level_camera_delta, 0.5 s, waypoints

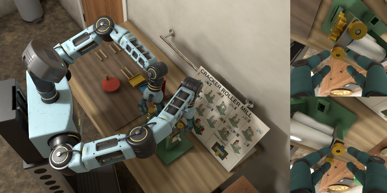R 145 1100 600, -15 94 -31, 90 0 -44, 34, tips 19 -25 131, 19 25 131, -19 25 131, -19 -25 131. L 18 1102 678, -12 94 -31, 93 0 -36, 34, tips 18 25 131, 19 -25 131, -19 -25 131, -19 25 131. Base. Camera 2119, 0 82 57, 100 1 0

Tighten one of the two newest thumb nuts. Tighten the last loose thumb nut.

R516500501500378500501t500500500i500500500m500500500r500500500 L516500503500369500501t500500500i500500500m500500500r500500500 B500500500
